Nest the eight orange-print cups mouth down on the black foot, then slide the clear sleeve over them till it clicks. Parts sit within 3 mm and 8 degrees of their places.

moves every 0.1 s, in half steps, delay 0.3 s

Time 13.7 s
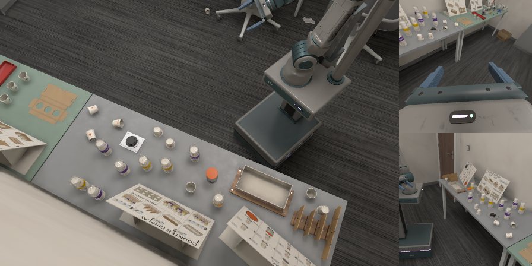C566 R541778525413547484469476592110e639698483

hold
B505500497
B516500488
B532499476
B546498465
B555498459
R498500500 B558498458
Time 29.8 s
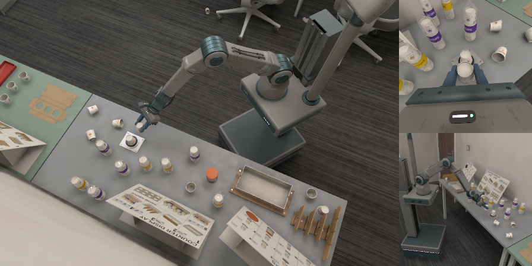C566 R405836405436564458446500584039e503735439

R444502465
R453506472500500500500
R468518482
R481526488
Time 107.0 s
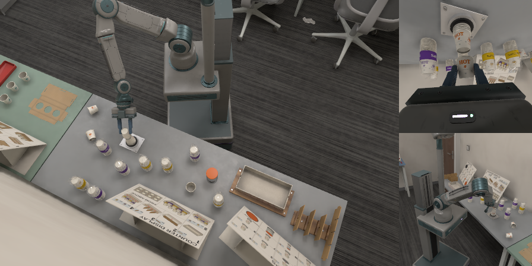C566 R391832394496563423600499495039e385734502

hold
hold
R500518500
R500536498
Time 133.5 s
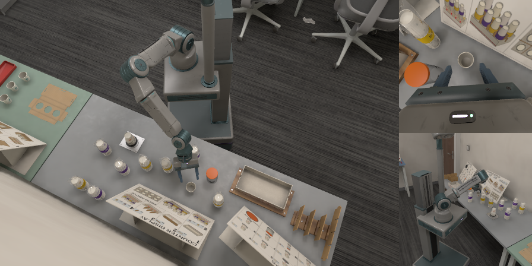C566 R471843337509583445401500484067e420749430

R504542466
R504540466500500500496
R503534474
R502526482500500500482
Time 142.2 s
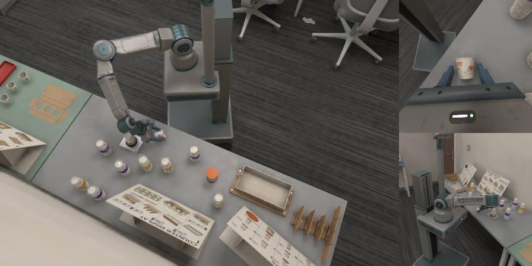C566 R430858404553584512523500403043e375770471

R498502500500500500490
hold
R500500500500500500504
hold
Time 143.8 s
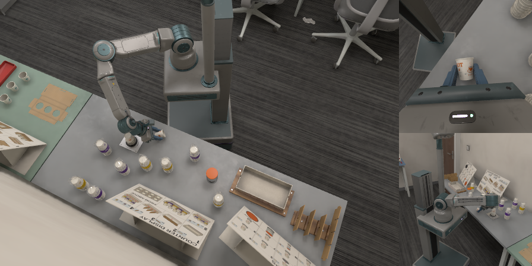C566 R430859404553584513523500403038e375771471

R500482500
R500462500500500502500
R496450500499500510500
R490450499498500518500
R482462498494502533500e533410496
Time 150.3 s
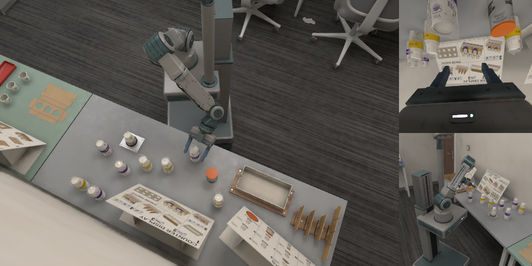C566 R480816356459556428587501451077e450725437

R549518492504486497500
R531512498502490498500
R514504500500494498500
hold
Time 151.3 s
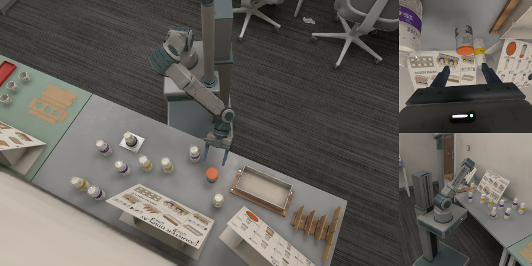C566 R500823352477562425595500470077e455732430

R495550477
R495556475
R493552477
R493546479
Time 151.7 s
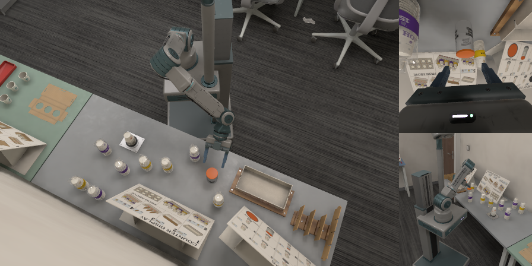C566 R500829349477562425595500470077e455737427

R494542481
R496540481
R494538481e496536481
R494538483500500500492
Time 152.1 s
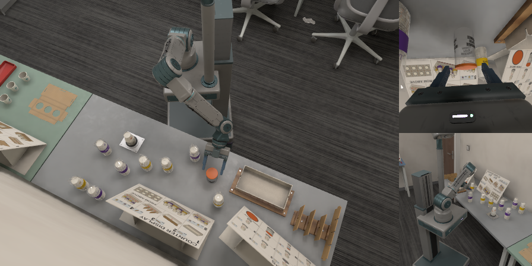C566 R498839344476562425595500470077e456745422

R494530485
R499522492500500500475
R498510498
R500506502
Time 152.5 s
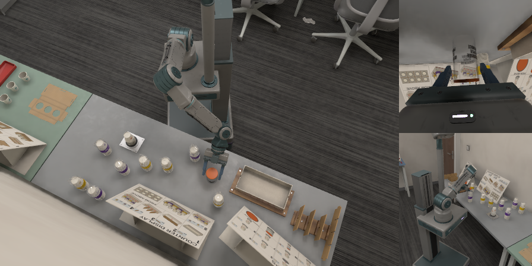C566 R497847341476562425595500470069e456750419

hold
hold
R500486502
R500464502
R496428500498502500500
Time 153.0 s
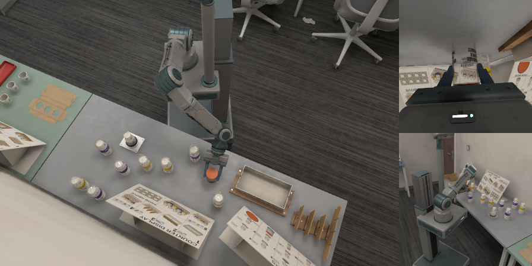C566 R497848340476561425595500470055e456752418

R494404501496502501500
R490384501492504503500e489430541
R486374502487506504500e490430545
R477372505487506504500
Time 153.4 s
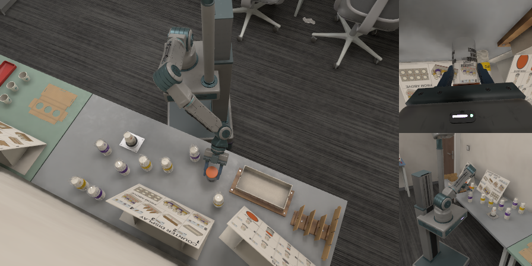C566 R497838340476561424595500469055e455743423

R472376511487508504500
R455392521489512505500
R438412533494516503500
R418438546498518502500
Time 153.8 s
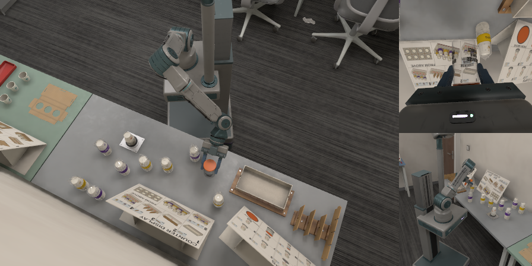C566 R493812341472554421594500466055e453728433

R402460556500522500500
R391482565502524498500e468458563
R387496569504526499500
R384502570504528499500
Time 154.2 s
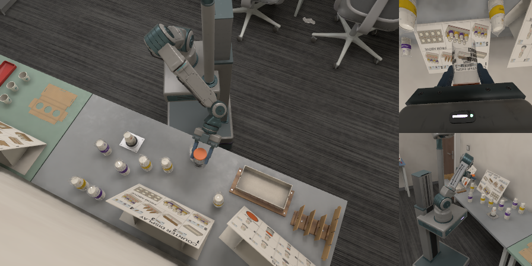C566 R482796347463550422590500457055e451718444

R386502571502528498500
R386500571502528500500
R384500572502526502500
R384500572500526502500
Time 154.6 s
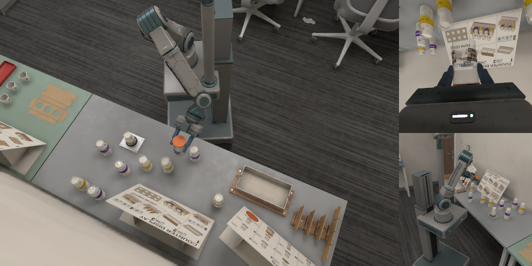C566 R456794363449552432580499440055e444708460

R386500573500526502500
R388500571498526502500
R389504569498526504500
R399520564500524502500
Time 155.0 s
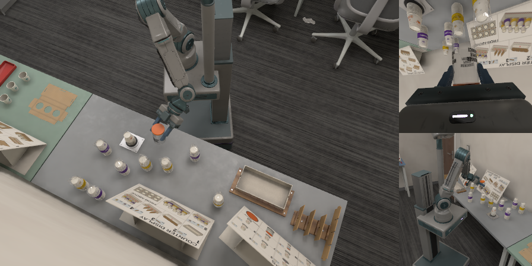C566 R432794379437552442567500426055e444702472

R414540558502522498500
R436560548505516493500
R455570537505512489500
R475572525508508487500e451526474
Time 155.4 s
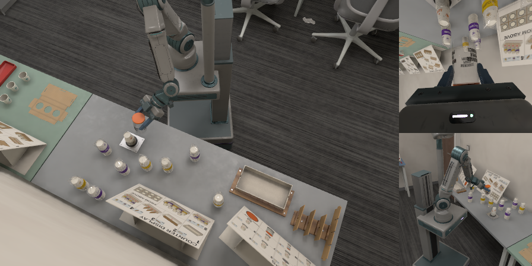C566 R412795391428550452555500417055e443701477

R488566515508504487500e453526472
R495550509505502491500
R497532506503502494500
R500516504
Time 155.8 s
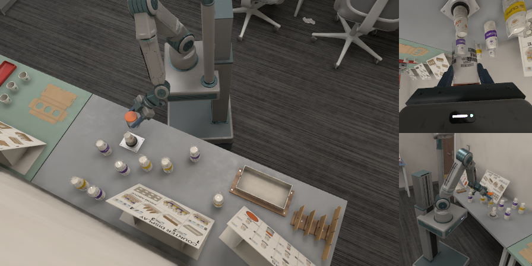C566 R402809400427557462547500412055e434705473

R500504500500500498500
hold
hold
R487504492
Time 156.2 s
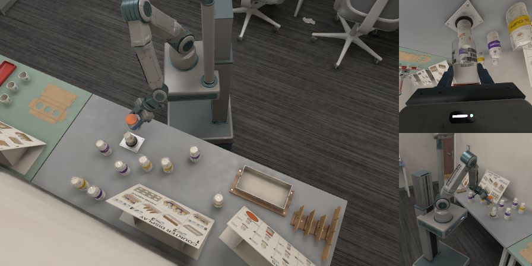C566 R401817401430562464546500411055e429708469

R474508485
R468512482
R470512484
R481514490
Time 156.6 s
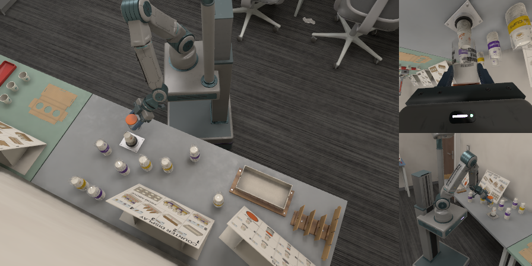C566 R400817400430562464546500411055e429708469

R491514495498500502500
R500510498
hold
hold
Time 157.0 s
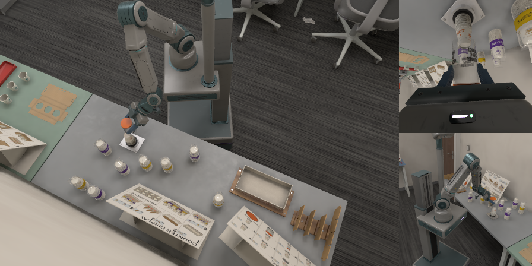C566 R394820397430562464546500411055e424711467

hold
hold
R500504502
R500506502
R498508500
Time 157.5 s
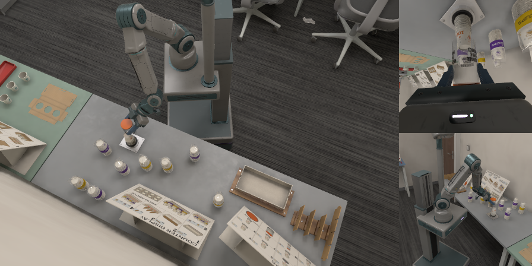C566 R394821397430561464546499411055e423712465

R500506500
R500504500
R500504500
hold
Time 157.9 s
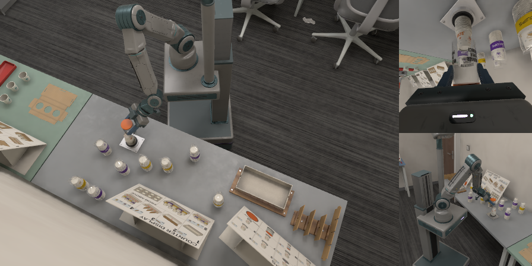C566 R394823397430561464546500411055e423713464

R500504500
R500500500
hold
hold
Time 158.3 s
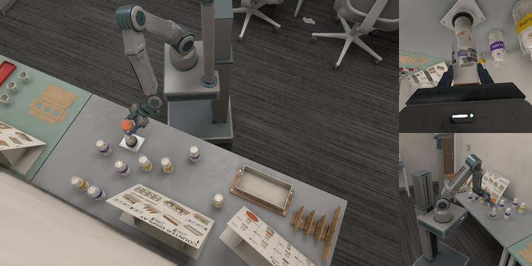C566 R394823397430561464546500411055e422714464

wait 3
R500492500
R500484500
R500482500502500498500
R500486500
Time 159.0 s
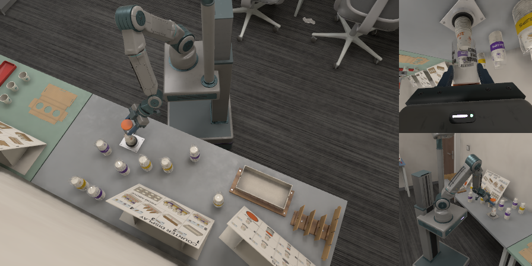C566 R394823397430561464546500411055e422713464

R500492500
hold
hold
hold
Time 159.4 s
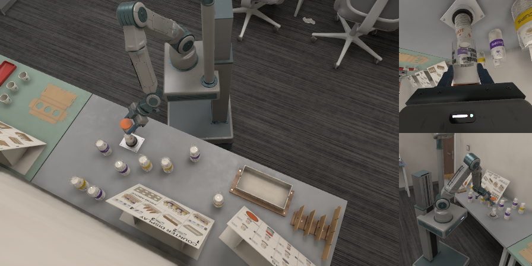C566 R394820397430562464546500411055e424711466

R485500492498500502500
R470502484
R468514484
R477526487
R491538495
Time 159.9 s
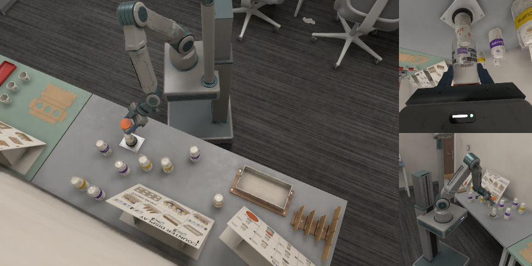C566 R392820396430561464546500411055e423712466

R496542498
R500544500
R500542500
R500536500
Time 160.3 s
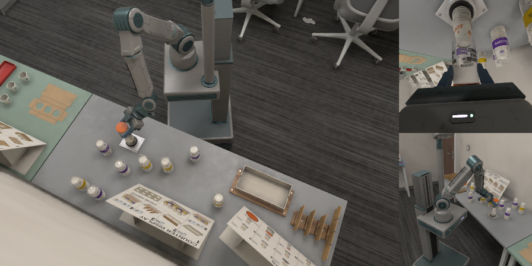C566 R388826393430561464546500411055e418717461

R502526500
R502514502
hold
hold
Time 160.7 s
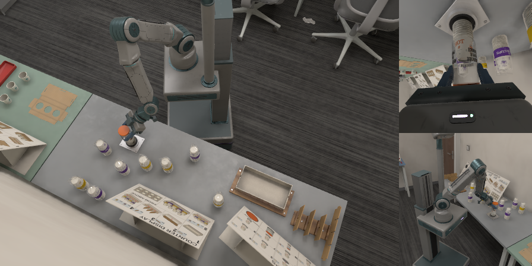C566 R388833393430561464546500411055e415722457

hold
R498498500
R500494500
R502494502
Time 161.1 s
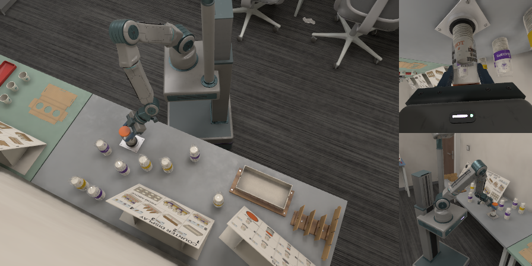C566 R388835393430561464546500411055e414723456

R504498502
R502504502
R500508500
hold
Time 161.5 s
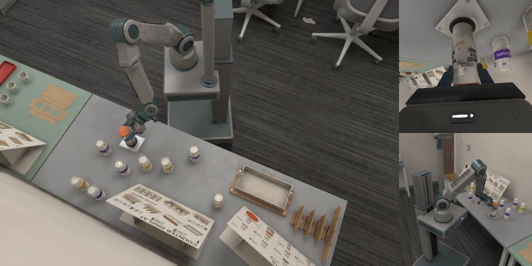C566 R388834394430561464546500411055e415723457

hold
hold
R502512500
R502526500e481524488
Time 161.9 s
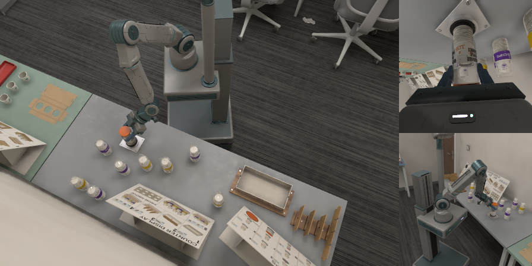C566 R388835394430561464546500411055e414723456

R500536500
R500536502
R502530502
R502520500
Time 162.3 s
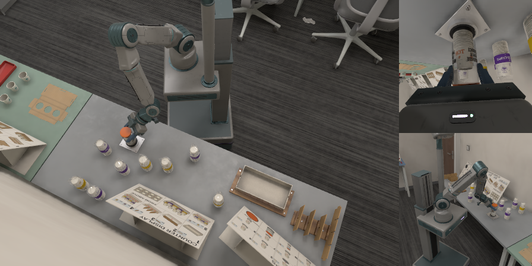C566 R388839394430561464546500411055e413726455

R500510500
hold
hold
R500508500
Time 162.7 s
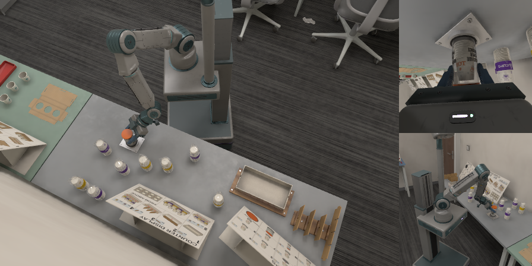C566 R388845394430561464546500411055e410731451

R500516500
R500522500
R500528500
R498528500
hold
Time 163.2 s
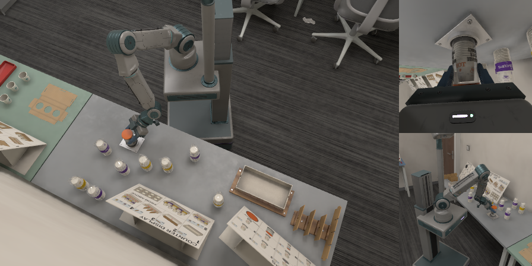C566 R388845394429561464546500411055e410732451

hold
R500520500
R500514500
R500510500
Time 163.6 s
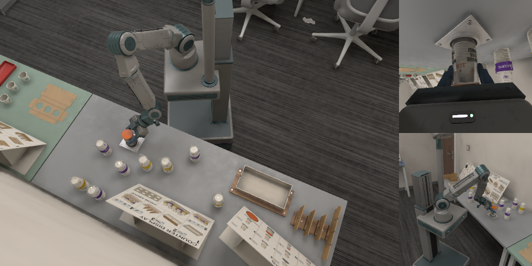C566 R388845394428559463545500411055e409733450

R500506502500498496523
R500504502
hold
hold
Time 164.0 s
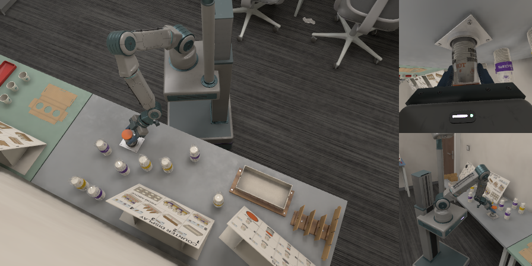C566 R388845394429560463546500411055e410732450

R502498500
R511486505
R525470513
R540450521
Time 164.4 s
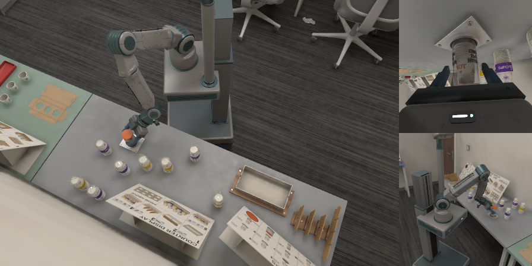C566 R388845394430561463546499411078e409732451

R549434526
R551414528e556426549
R549400526e569418565
R543398524e577420574
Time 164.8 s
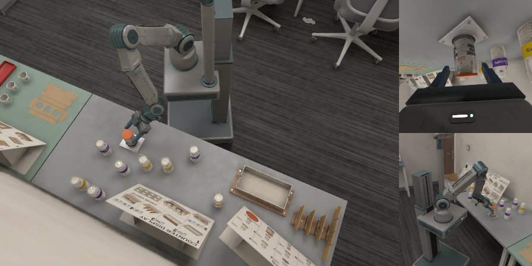C566 R394838397430561463546499411078e413726453

R538406521
R530422518
R525436513
R517456508
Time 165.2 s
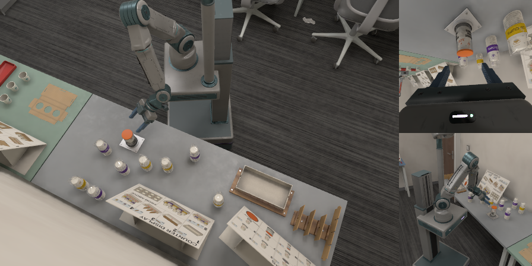C566 R405818402430561463546499411078e427710466

R509472505
R504488502
hold
hold
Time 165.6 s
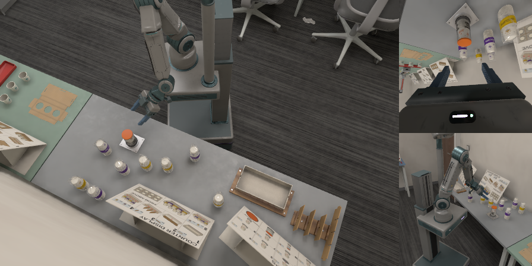C566 R409805405430561463546499411078e442700480

hold
hold
hold
hold
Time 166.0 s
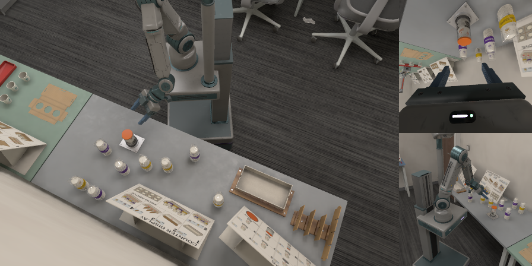C566 R410805405430561463546499411078e442700480

hold
hold
hold
hold
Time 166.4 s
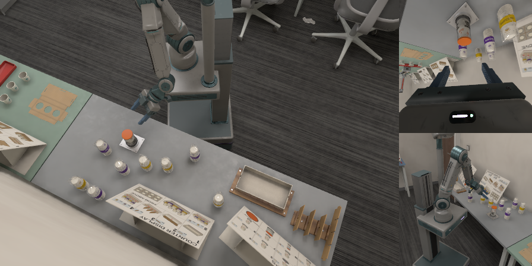C566 R410805405430561463546499411078e442700480

done
